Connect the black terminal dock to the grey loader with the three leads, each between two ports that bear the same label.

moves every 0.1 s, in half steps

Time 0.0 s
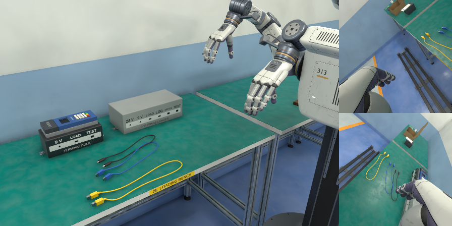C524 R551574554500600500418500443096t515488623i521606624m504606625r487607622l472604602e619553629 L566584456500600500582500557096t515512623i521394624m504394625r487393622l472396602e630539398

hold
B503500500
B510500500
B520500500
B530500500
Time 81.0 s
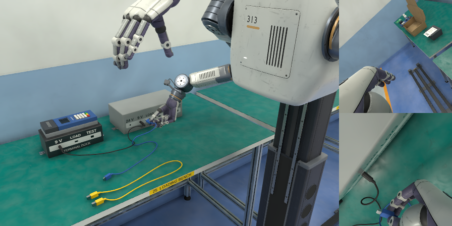C524 R479643545421524444518597516004t514537624i523555626m507556625r490543556l478542551e585577538 L485532400500600500582500557096t515512623i521394624m504394625r487393622l472396602e549487342

R539514525470526495500
R539514525470526495500
R535512525474524497500
R529510519478520497500
R520506513484514498500
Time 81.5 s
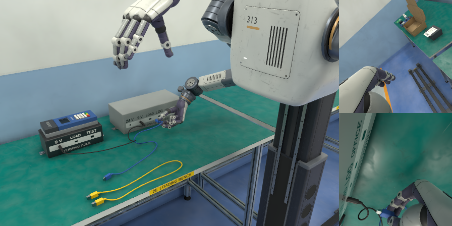C524 R488646551411515457522597487004t514537624i523555626m507556625r490543556l478542551e588579533 L485532400500600500582500557096t515512623i521394624m504394625r487393622l472396602e549487342

R512504508490508498500
hold
hold
R500500500
hold
R498500502
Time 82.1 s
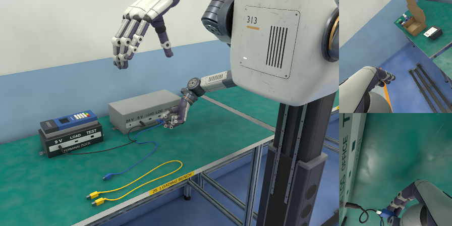C524 R489646553409514460523596482004t514537624i523555626m507556625r490543556l478542551e588579532 L485532400500600500582500557096t515512623i521394624m504394625r487393622l472396602e549487342

R490506514
R481512527502498500500
R473518541
R465522549502498500500
R469522545
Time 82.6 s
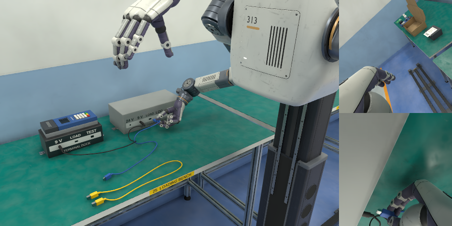C524 R484650560410514459523596484004t514537624i523555626m507556625r490543556l478542551e581581537 L485532400500600500582500557096t515512623i521394624m504394625r487393622l472396602e549487342

R477518535
R487512522
R490506512
R494502508
R496502506
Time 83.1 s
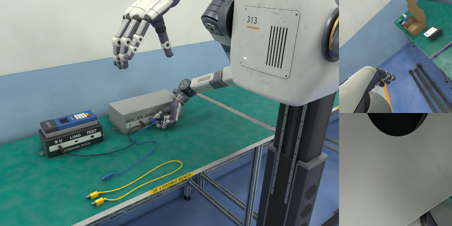C524 R480653566410514459523596484004t514537624i523555626m507556625r490543556l478542551e574583541 L485532400500600500582500557096t515512623i521394624m504394625r487393622l472396602e549487342

R496500506
R496500506
R496500506
R496500506
R494500508
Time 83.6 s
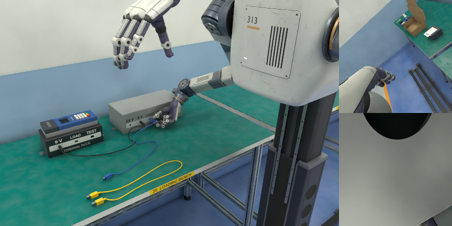C524 R480653567410515459523596484003t513537624i523555626m507556625r490543556l478542551e573583541 L485532400500600500582500557096t515512623i521394624m504394625r487393622l472396602e549487342

R492500508
hold
R494500506
R494500506502500500500
hold
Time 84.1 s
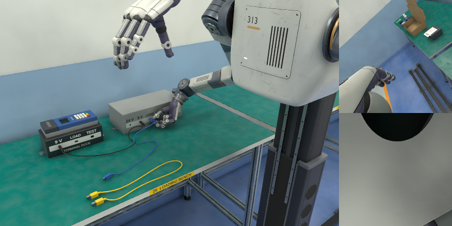C524 R479653567410515458523596484003t512537624i523555626m507556625r490543556l478542551e572583542 L485532400500600500582500557096t515512623i521394624m504394625r487393622l472396602e549487342

hold
R492500508502502504500t507533484i497482492m498484492
R492502510504502508500t509541477i495477489m497480489
R490500512t508542476m496479488
R486496518t508542475i490480490m495479488
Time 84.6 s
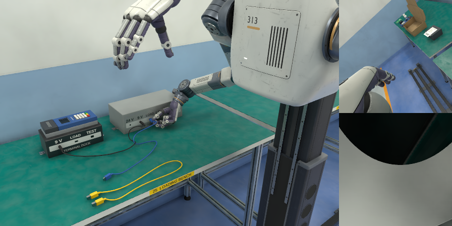C524 R479653568410513459521597486002t511538624i526553626m508556625r490543556l478542551e572584541 L485532400500600500582500557096t515512623i521394624m504394625r487393622l472396602e549487342

R485494520502500502500i492478489m496478488
R483492520
R485494518
R485492520
R485492520
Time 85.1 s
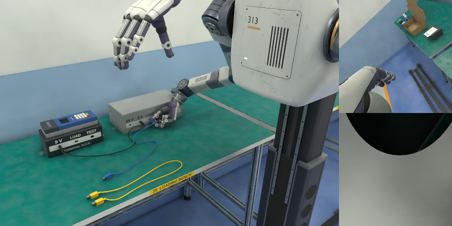C524 R478653569411514457521597486001t510539623i525554626m507557626r490543556l478542551e570584542 L486532399500600500582500557096t515512623i521394624m504394625r487393622l472396602e549487342

hold
hold
R488494514
R490496510
R494496506
R498498502
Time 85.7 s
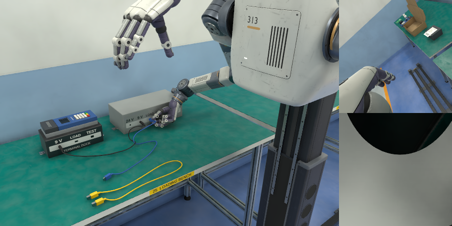C524 R478653569410513458521597486001t510539623i526554626m507557626r490543556l478542551e570584542 L485532400500600500582500557096t515512623i521394624m504394625r487393622l472396602e549487342

R500498498
R502500496
hold
R502498496
hold
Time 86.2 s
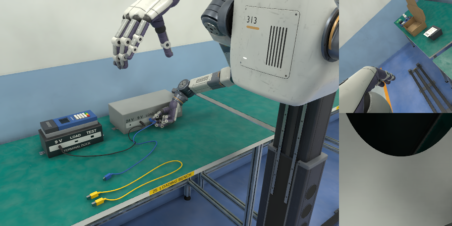C524 R478653569410513459520597487001t511539623i526554626m507557626r490543556l478542551e572584541 L485532400500600500582500557096t515512623i521394624m504394625r487393622l472396602e549487342

hold
R502500498500500502500t509541477m497477487
Rt507531485i494484492m498484491r500499502l501499501
Rt505510496i497497497m499497496r500499504l501499504
Rt504494500i498508499m498506499r500497507l500499505
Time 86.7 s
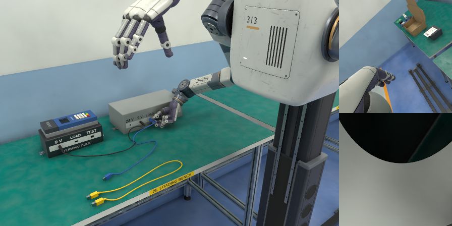C524 R478653568410512459519597486003t512538624i525555626m509557625r490542558l479541553e572584541 L485532400500600500582500557096t515512623i521394624m504394625r487393622l472396602e549487342

Rt503491501i499509500m497507500r500498508l500499504
Rt503491501i499508500m498507501r500499505
Ri500504500r500500502l500500502
Rt500499500m499506501r500500501l500500502
Ri500499500m499506501r500500501
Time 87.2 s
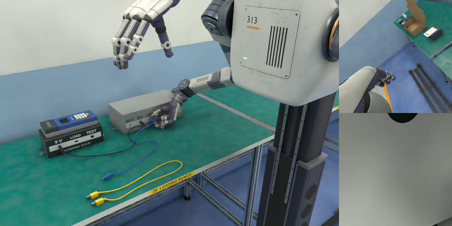C524 R478653569410512459519597487018t515530624i524564625m506562625r490540566l478540559e572584541 L485532400500600500582500557096t515512623i521394624m504394625r487393622l472396602e549487342

R506504500m500507501
R510504500
R518502504l501499501
R524498509500500498500m500506501
R528488511502500494500m500506501
R526474511506500488500
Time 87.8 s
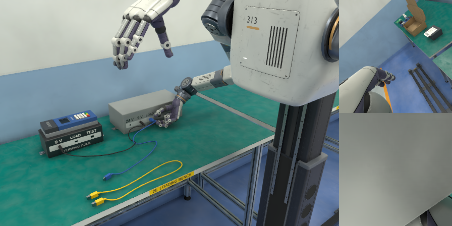C524 R483651570410515459522597488021t515530624i524563625m506568626r490540566l479539560e574582541 L485532400500600500583500557096t515512623i521394624m504394625r487393622l472396602e549487342

R520456507509500480500m500499500
R514442500513500474500t500497500i500503500m500499500
R504442488517496474500m500498499
R495452476519490479500t500498500e517456524
R485470464522482487500e506486506
